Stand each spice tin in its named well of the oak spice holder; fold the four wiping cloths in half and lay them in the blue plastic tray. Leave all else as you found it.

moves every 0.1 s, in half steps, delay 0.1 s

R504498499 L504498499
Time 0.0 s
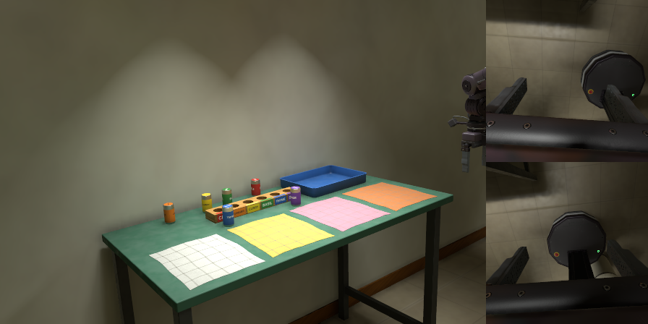C513 R768596683500600500583500555110e851574665 L696605623500600500583500555110e709502559

B500501500
B501503500
B502506500
R500500500 B503510500
B504513500
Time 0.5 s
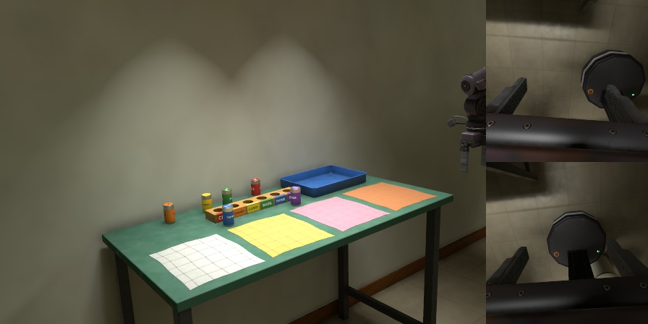C513 R766596682500600500583500555110e848574664 L694605623500600500583500555110e707502558

B505516500
B506519500
B507522500
B508525500
B508527500
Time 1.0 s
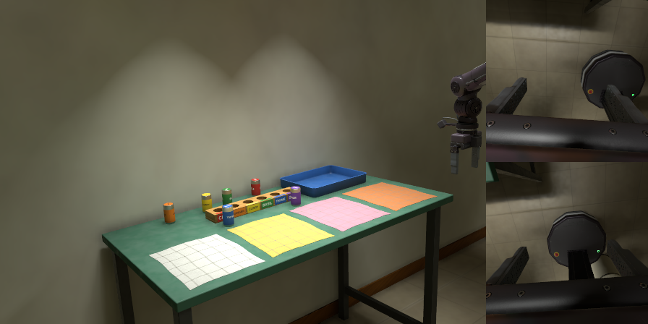C513 R755596679500600500583500555110e837574661 L682605619500600500583500555110e696502555

B509530500
B510533501
B511536501
B512538500
B513540500
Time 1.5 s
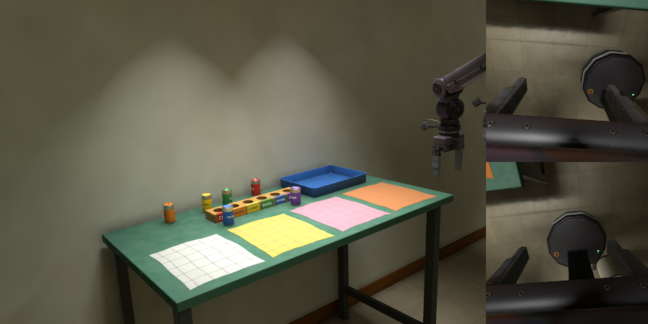C513 R736596673500600500583500555110e818574656 L664605614500600500583500555110e677502549

B513542500
B514545500
B515547500
B515549501
B515550501
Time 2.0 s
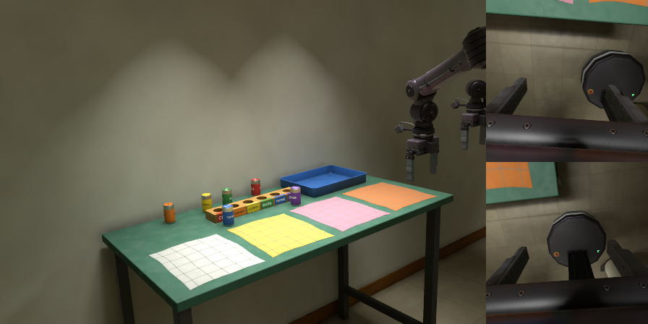C513 R708596665500600500583500556110e793574648 L635605605500600500583500555110e652502542

B516552500
B517554500
B517555500
B517555500
B517556500
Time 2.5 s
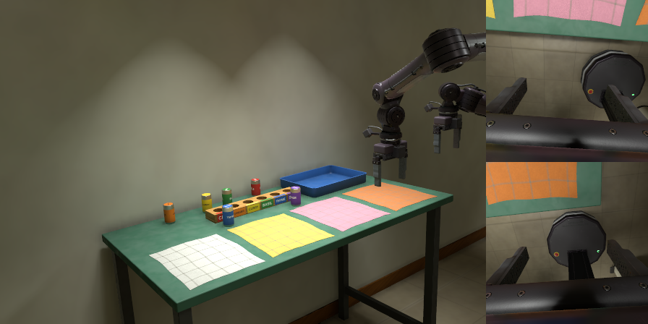C513 R680596657500600500583500556110e763574639 L608605597500600500583500555110e622502533

B518558501
B518559501
B518559500
B518559500
B519559500
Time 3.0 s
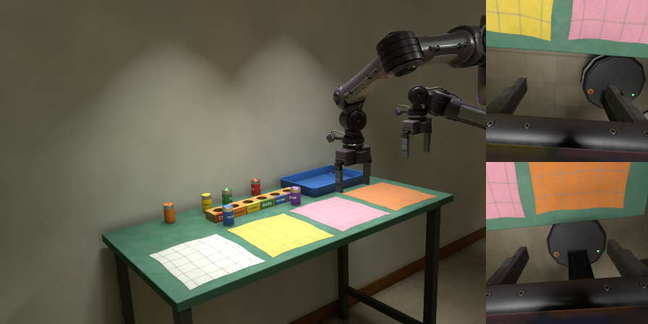C513 R644596646500600500583500556110e730574630 L572605586500600500583500556110e589502523

B519559501
B518558501
B518558500
B518558500
B518557500
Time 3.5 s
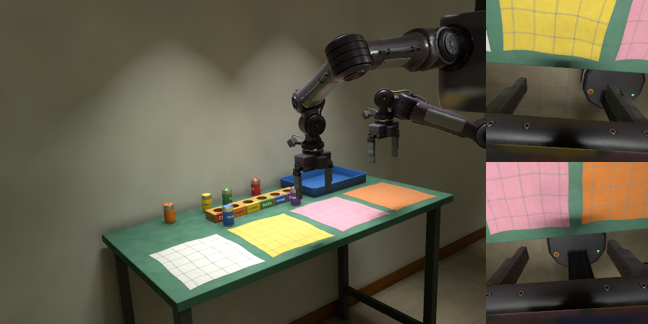C513 R612596637500600500583500556110e698574620 L540605576500600500583500556110e557502513

B517556500
B517555500
B516554501
B516553501
B516552500
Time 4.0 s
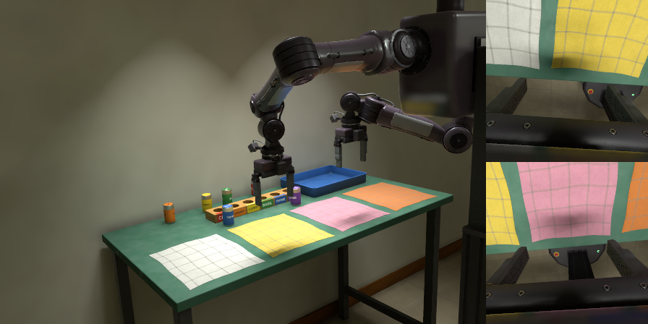C513 R582596627500600500583500556110e667574611 L510605567500600500583500556110e527502504

B516550500
B515548500
B514545500
B514543500
B513542501
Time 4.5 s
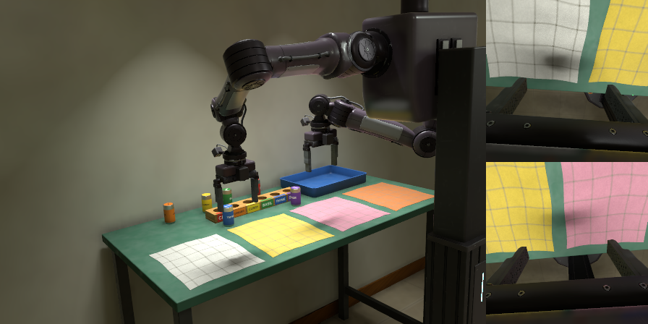C513 R558596620500600500583500556110e641574603 L486605560500600500583500556110e500502496

B512540501
B511537500
B511534500
B510531500
B509529500
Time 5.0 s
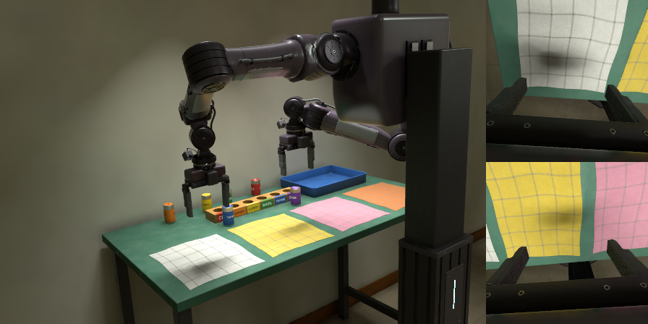C513 R536596614500600500583500556110e621574597 L464605553500600500583500556110e480502490

B508526500
B507523500
B506520500
B505518500
B505515500
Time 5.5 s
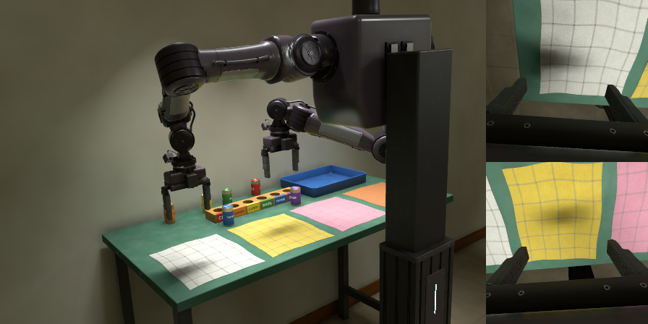C513 R525596610500600500583500556110e608574593 L453605550500600500583500556110e468502486

B504511500
B502508500
L504496499 B501505500
hold
hold
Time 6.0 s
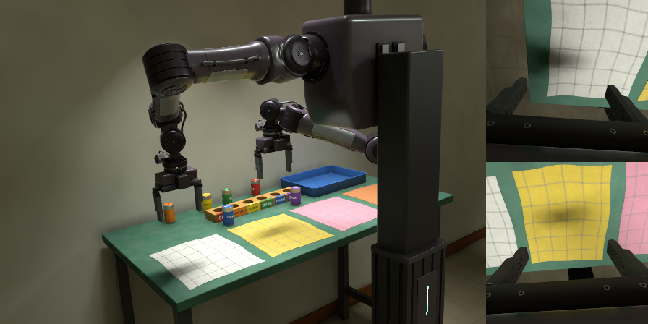C513 R522596609500600500583500556110e605574592 L450605549500600500583500556110e464502485

hold
hold
hold
E498500
E481501
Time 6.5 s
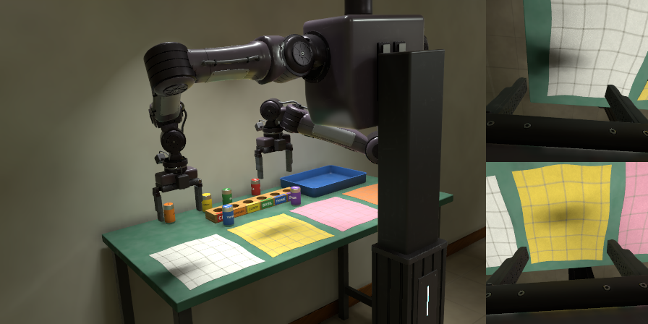C513 R522596609500600500583500556110e604574592 L450605549500600500583500556110e464502485

E452502
E420503
E398503
E393503
E409503
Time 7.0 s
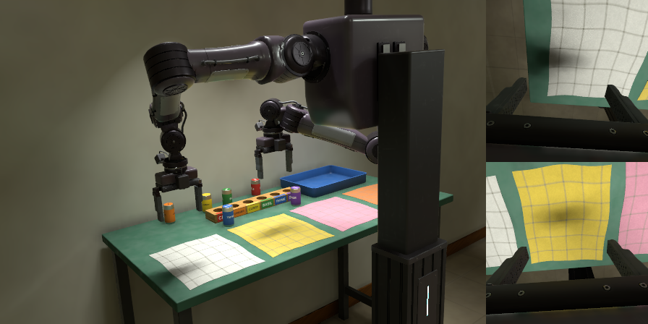C513 R522596609500600500583500556110e604574592 L450605549500600500583500556110e464502485

E441502
hold
hold
hold
hold
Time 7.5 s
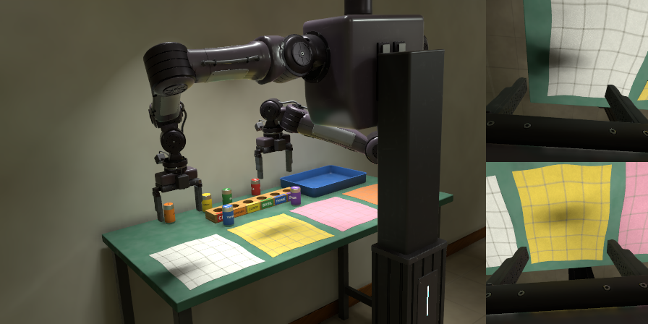C513 R522596609500600500583500556110e604574592 L450605549500600500583500556110e464502485

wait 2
R509496508502500501500 L502494511502500501500
R515494517505500503495 L499488526505500503495
R524490533508500506500 L493480549508500506500e507574504
R532486549510500507491 L491474571510500507491e501582520
R535482555512500508500 L490470585512500508500e492564536
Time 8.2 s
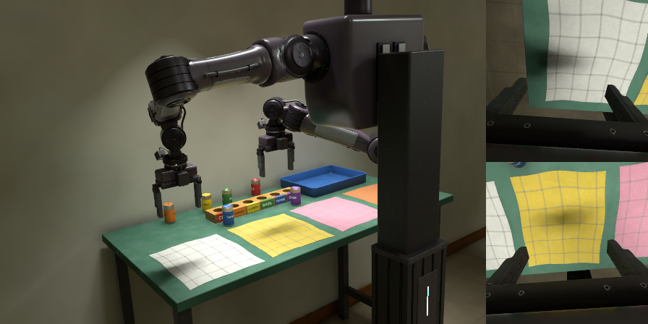C513 R525594615497600504583500556110e609575594 L448602557498600505583499556101e465515486

R537482556513500509487 L488468589512500511496e487544547
R537482556513500509500 L487468590515500510500e486530549
R537482556513500509495 L488468589515500510495e484518549
R537482556515502510500 L488466586513500509500e482510555
R539482556513502509496 L487466588513500509496e482504555
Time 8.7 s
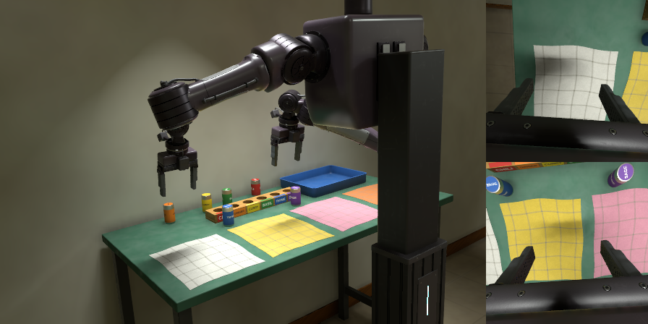C513 R534590631489598517583500556092e620576598 L444594581489598517583500556092e460523499

R537482556513500509500 L485466589515500510500e483496554
R537480556513500509496 L485466589515500510496e485494555
R538480557514500507500 L487466588513500509500e490502558
R537480556515500510496 L487466588513500509496
R537482556515500510500 L487466588515500510500
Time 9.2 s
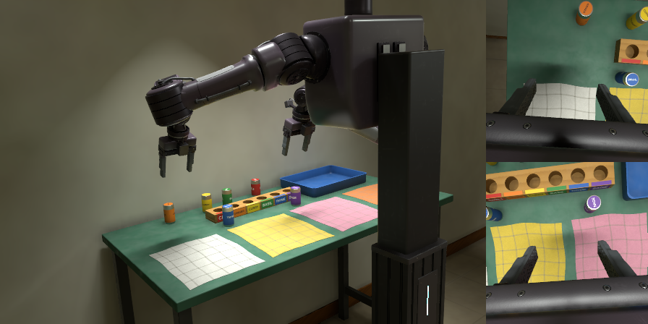C513 R544584647481594529583500556080e629575597 L440586606481594529583500556080e457523515

R538482555513500509496 L489466587515500510496
R536480554513500509500 L490468583513500509500
R534482550512502508500 L489470577513500509500
R526486537509502504500 L492476558510500507500
R518492524508500503500 L497484537507500504500
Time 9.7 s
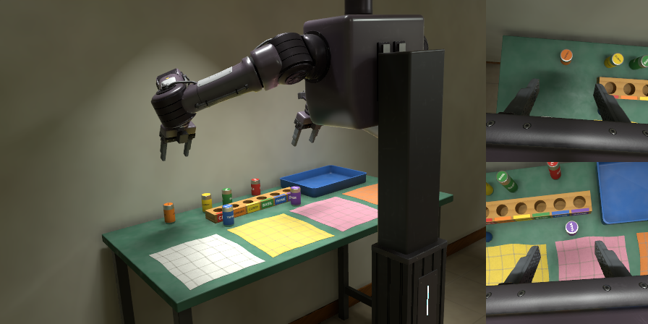C513 R553580661473588540583500555076e632575592 L436578629474588540583500556076e458525528

R509496511 L500492514
L503496502
hold
hold
hold
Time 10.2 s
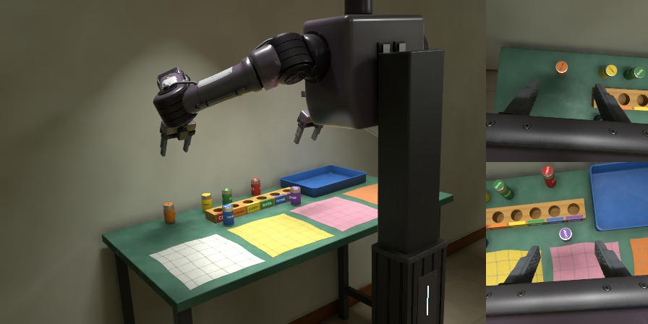C513 R554579663473587542583500555076e632575591 L435576632473587542583500556076e458525529

hold
R504498498 L504496498
hold
L504496498
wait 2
R504500501
R504506501e491508499 L503506499e499504504
